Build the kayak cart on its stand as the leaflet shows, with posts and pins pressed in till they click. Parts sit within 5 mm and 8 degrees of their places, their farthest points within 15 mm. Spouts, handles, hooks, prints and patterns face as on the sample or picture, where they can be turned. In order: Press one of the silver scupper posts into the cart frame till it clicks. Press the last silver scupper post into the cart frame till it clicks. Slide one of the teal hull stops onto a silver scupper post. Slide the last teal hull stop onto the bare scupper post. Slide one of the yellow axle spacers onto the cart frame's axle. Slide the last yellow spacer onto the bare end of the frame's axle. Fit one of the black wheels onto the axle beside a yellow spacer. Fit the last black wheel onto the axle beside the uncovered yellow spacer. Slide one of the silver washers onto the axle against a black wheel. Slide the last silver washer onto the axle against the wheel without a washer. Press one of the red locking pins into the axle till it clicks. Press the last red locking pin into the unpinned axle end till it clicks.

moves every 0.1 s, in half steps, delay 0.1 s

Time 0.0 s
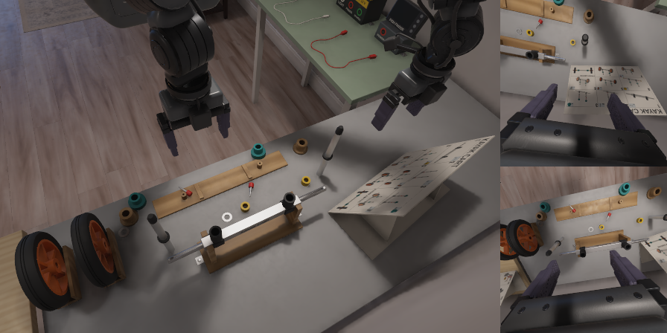C558 R478621335500600500589500546094e419501337 L586625358500600500589500546094e578523426

hold
B497503500
B489511501
B478521503
B468529505
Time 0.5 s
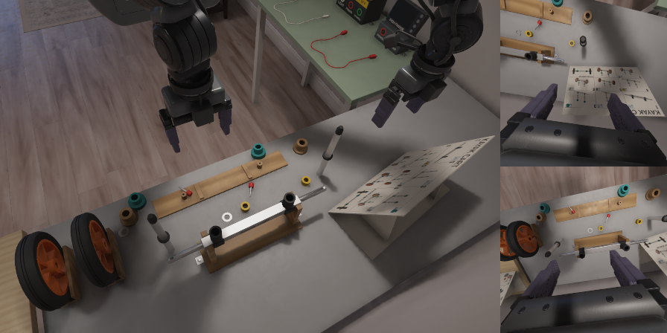C558 R480621341500600500589500546094e421501343 L588625365500600500589500546094e580523433

B461535505
B458539505
B458539505
B462536505
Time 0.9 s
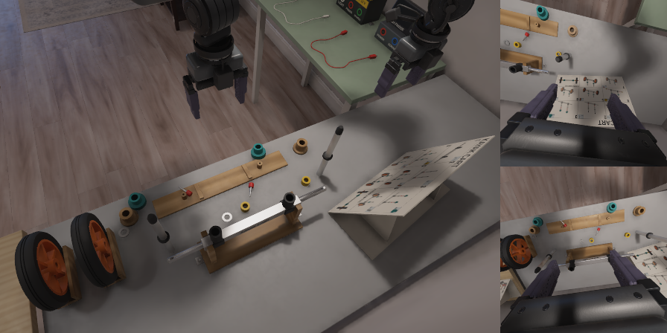C558 R488621366500600500588500547094e429501367 L595625391500600500588500547094e586523458

B468529504
B477521503
B488511501
hold
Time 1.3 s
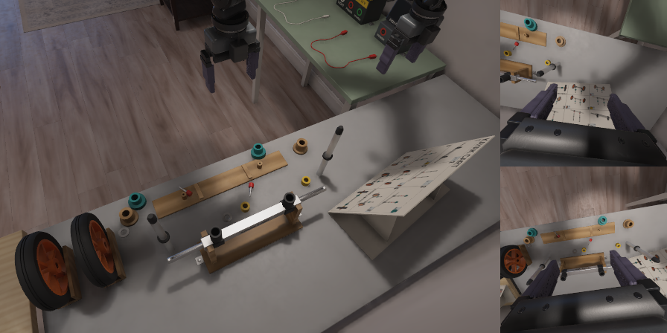C558 R493621380500600500588500548094e434501381 L600625407500600500588500548094e590523474

hold
hold
hold
hold
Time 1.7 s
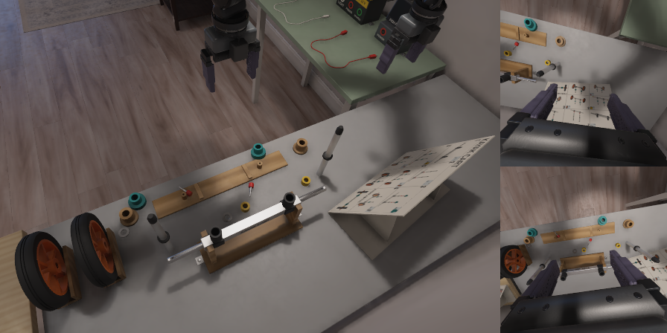C558 R493621379500600500588500548094e433501380 L599625406500600500588500548094e589523473

hold
R500504500 L500504500
R500516500e500516500 L500516500e500516500
R500532500e499532502 L500532500e500534500
R499544502e500544500 L499546502e500544500
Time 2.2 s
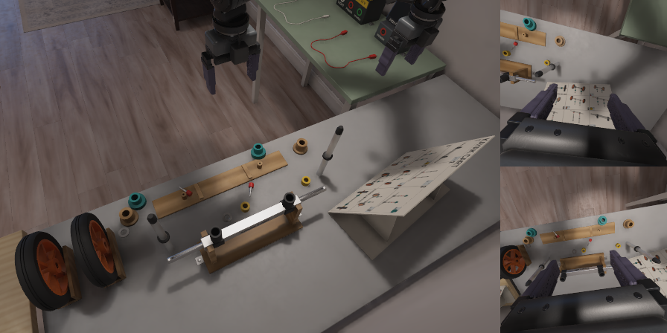C558 R493625380500600500588500548094e434505380 L599629406500600500588500548094e590526473

R500552500e504548495 L500552500e501546498
R500550500e503546497 L500548500e501544498
R500542500e500542500 L500542500e500542500
R500540500e499540502 L500540500e500542500
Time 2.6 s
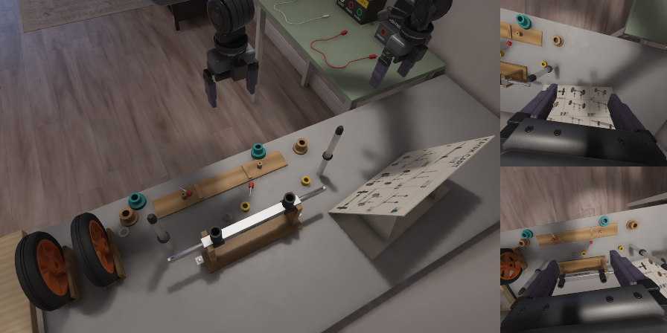C558 R493636380500600500588500548094e434515380 L599640406500600500588500548094e590536473

R500540500e500540500 L500542500e500542500
R500536500e497538501 L500536500e499538502
R500522500e492528504 L500522500e499530504
hold
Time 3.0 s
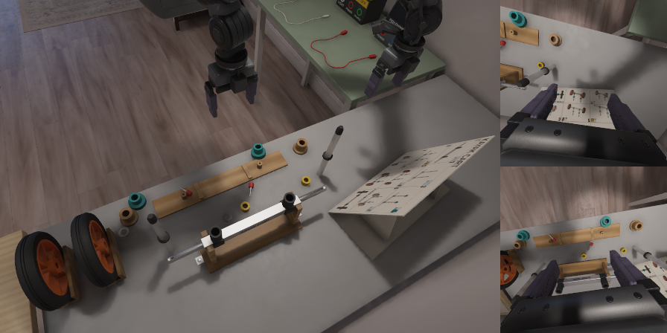C558 R493643380500600500588500548094e434523380 L599647406500600500588500548094e590545473

hold
hold
R500502500
hold
R499500497501502498460 L500500500500508500500
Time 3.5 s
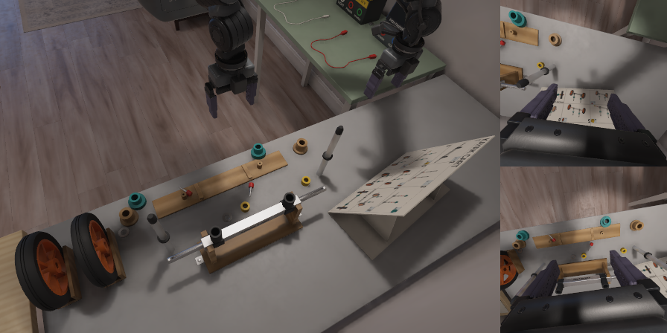C558 R493643380500600500588500548094e433523380 L599647406500600500588500548094e590545474

R494500492504508495460 L500500500500526500500
R488498485507516492460 L498500499500548500500
R481496475508522488500 L498500499500568500500e502502501
R476494466512526485500e423520461 L500500500500580500500
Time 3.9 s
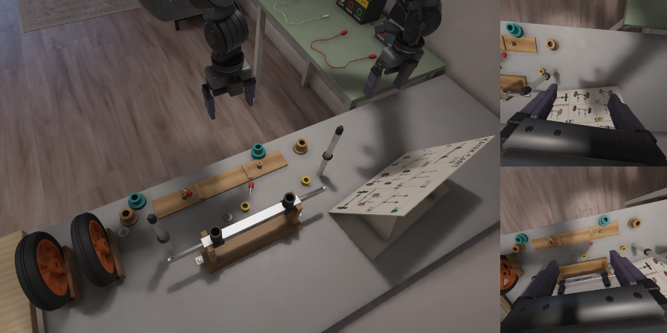C558 R491643377505600503591494540091e425525376 L599647406500600500597500523094e589544473

R473494461514528484468e402540447 L500502500500586500500e498498499
R469494455516528484500e392556444 L501500498500588500500e500502500
R466496452516530484500e390566450 L500500500500586500500
R464496450518530485500e394572459 L500500500500586500500e502502501
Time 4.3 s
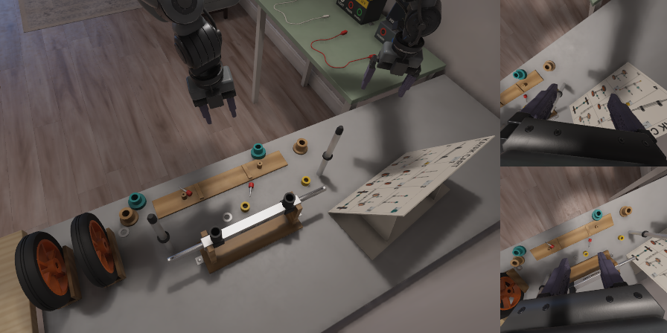C558 R485641368519598512596479519052e403536364 L599647406500600500591500459094e589544473

R462498445519528488500e402574471 L499500502500586500500
R460500438518528489500e410576479 L499502502500586500500e502504501
R459502435520528490500e423564490 L500500500500586500500e503504499
R456502432522528491500 L500502500500586500500
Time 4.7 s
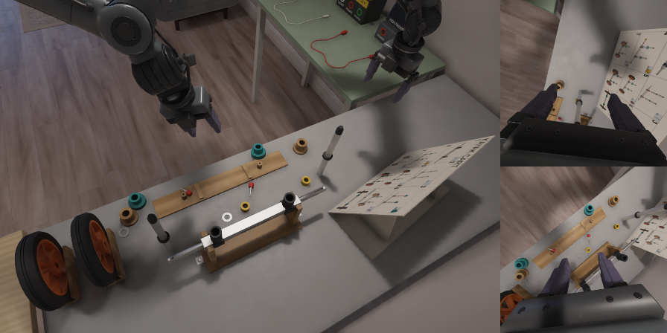C558 R476641355531593520595469493052e382552360 L599647406500600500547500412094e589544473

R455502427522528493500 L501500498500588500500e499500497
R453504427522528493500 L500500500500588500500
R451506426523528493500 L502500501500586500500e500500500
R451510426525526494500 L500498500500586500500e503504503
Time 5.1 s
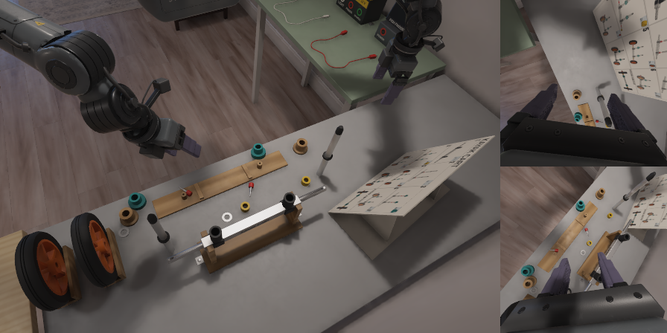C558 R467641341541587527590467471052e375558361 L599647406499600500491500400094e589544473

R453516429525526494500 L500500500500586500500
R455522434525524494500 L500500500500586500500e502502501
R454528438525524494500 L500500500500586500500
R455534440528524493500 L500502500500578500500e498496499
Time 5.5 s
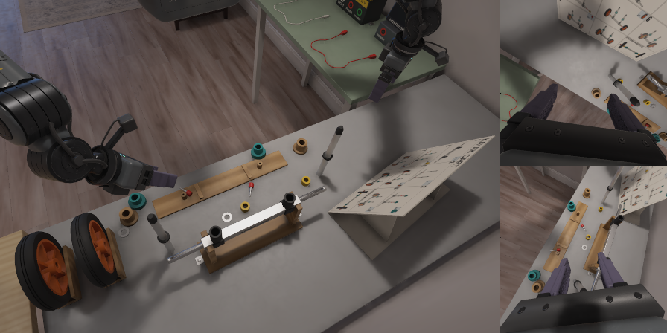C558 R455645324552578535579472445052e372566359 L599647406500600500426500433094e589544473

R456542445528522493500 L500500500498562499500e501502503
R456550449528520493500 L497504503496540499460e511514517
R457556453530520493500 L490512511492520499460
R460560457530518493500 L478524522485508501460
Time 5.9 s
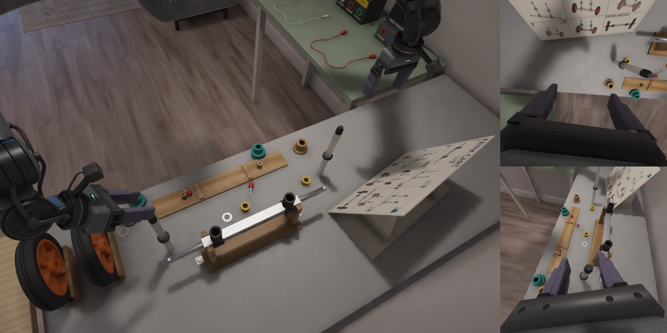C558 R446654313562567541568480430052e376573356 L599647406500600499406500466094e590545474

R465562460530516493500 L464538536477504500500
R474560470527514495500 L454550548471504498500
R487554483520512496500 L446556551468504500469
R499540491513508498500 L446556547466506499500
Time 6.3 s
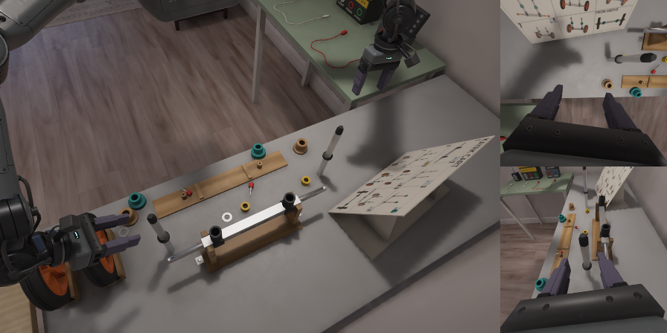C558 R438668304570553547558496418052e388593351 L590657415501598480404495472061e597556498

R506526500506504500500 L448554539467506497500
R509514503 L452546528468506495500
R504506501500500500500 L461538516470506496500
L465532503472506497500e467654601
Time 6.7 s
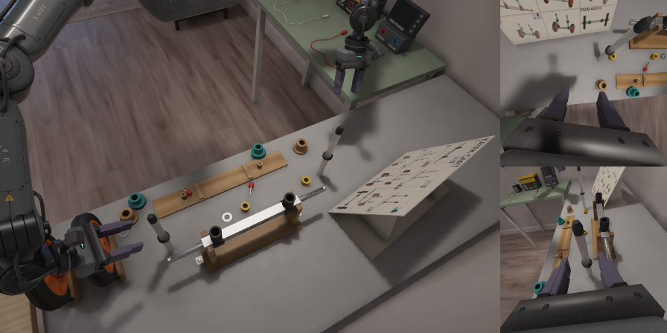C558 R440673304572550548555500417052e390597351 L579668423501590456403491478052e597582523

L470526488470508494500e454638584
L476522477469508491500e451606563
L480520466468508489500
L484518454468508489500
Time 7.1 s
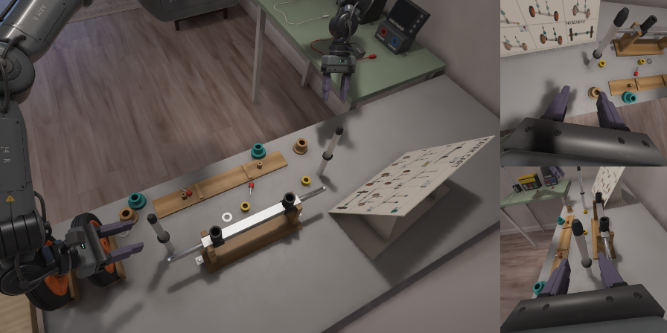C558 R439673304572550548555500417052e390597351 L573673419503578437401492486052e587606536

L485518444468506489500
L487518434467504491500
R500500500 L487524426469504491500
L491526423475504493500
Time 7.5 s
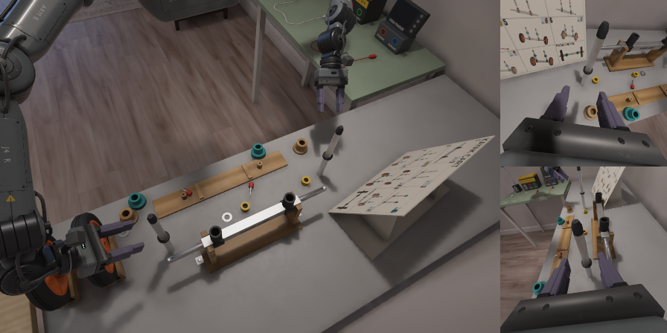C558 R440673304572550548556500417052e390597351 L570678406505560420400497492052e577627536

L494524432482502496500
L498520451491500497500
L500516470494500498500
L500510481
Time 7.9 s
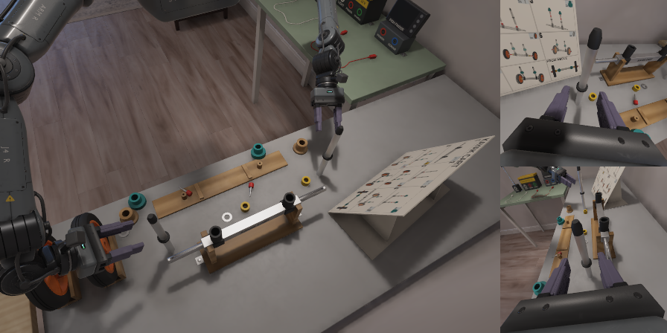C558 R440673304572550548555500417052e390597351 L569682394506551414400500493052e572639530

hold
L501502498
hold
hold
